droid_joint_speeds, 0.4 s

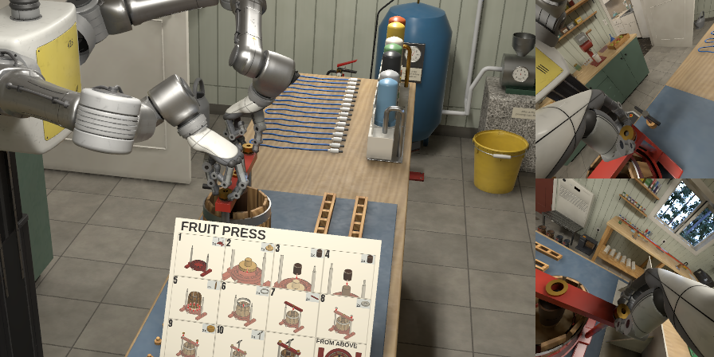R joints 86 57 -95 141 44 -88 119, 535 -123 289, 1 0 -100, 98 -18 0, 22, tips 16 32 134, 26 71 136, 6 70 135, -11 47 60. L joints 98 43 -92 104 124 -93 -124, 537 120 289, 12 2 -99, 93 -35 11, 22, tips 15 -32 135, 26 -71 135, 6 -70 134, -11 -47 60. Torso joints 904. Base. Camera 898 -1660 1110, -15 88 -45, 98 18 2

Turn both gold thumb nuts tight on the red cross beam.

[-0.01, 0.00, 0.01, 0.00, 0.00, 0.00, -0.01, 0.71, -0.001, -0.016, 0.002, 0.000, 0.013, 0.002, 0.000, 0.012, 0.002, 0.000, 0.000, 0.000, 0.00, 0.00, 0.00, -0.01, 0.00, 0.00, 0.00, 0.72, -0.001, 0.015, 0.001, 0.000, -0.011, 0.001, 0.000, -0.013, 0.000, 0.000, 0.000, 0.000, 0.000, 0.000, 0.000, 0.000]
